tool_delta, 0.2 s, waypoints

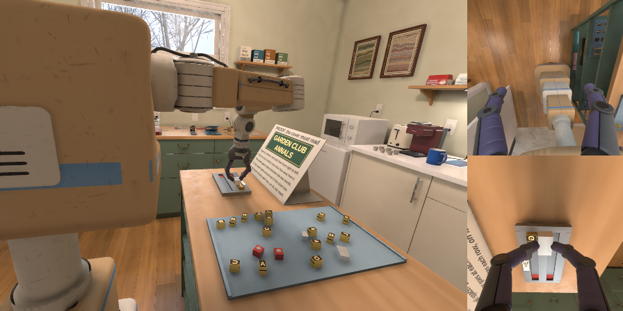R 32 339 845, -5 99 16, -96 0 -26, 18, tips 0 -17 145, 0 17 145. L -542 135 712, 0 100 0, 96 0 28, 126, tips 0 75 146, 0 -74 147. Base. Camera 416, 2 27 96, 100 -6 0

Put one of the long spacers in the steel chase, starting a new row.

R475523537500500500485t500519492i500473487 L500500499500500500500 B500500501
